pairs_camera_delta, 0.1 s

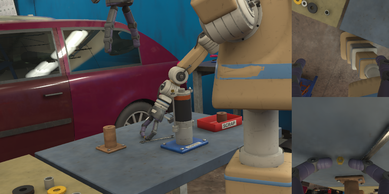R -9 177 1526, -47 88 -3, 35 16 -93, 25, tips 0 -21 130, 0 21 130. L -58 -133 919, 7 98 19, 44 -21 88, 126, tips 0 75 146, 0 -74 147. Base. Camera 470, -7 -98 -19

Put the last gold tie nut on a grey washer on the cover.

R: position x=+1 y=+1 z=+0 rotation rx=+0.0 ry=+0.0 rz=-0.1 grip=-7 thumb thumb_x=+0 thumb_y=+6 thumb_z=+0 index index_x=+0 index_y=-5 index_z=+0 | L: position x=+0 y=+0 z=+0 rotation rx=+0.0 ry=+0.0 rz=-0.1 | base forward=+0 left=+0 turn_left=+0.0
